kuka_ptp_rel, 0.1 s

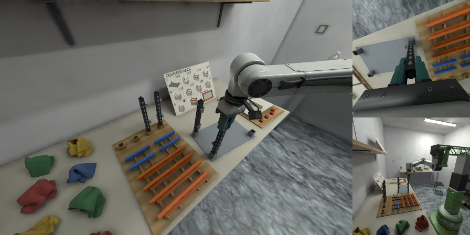R joints 92 97 -94 138 91 -82 54, 656 -209 240, 0 0 -100, 15 99 0, 24. Torso joints 488. Base. Head -37 43. Camera 508 145 595, 58 -44 -68, -60 -80 0

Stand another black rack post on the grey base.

PTP_REL {A1 -0.05, A2 -0.15, A3 -0.24, A4 -0.01, A5 -0.28, A6 0.04, A7 0.05}
GRIP(0.0)
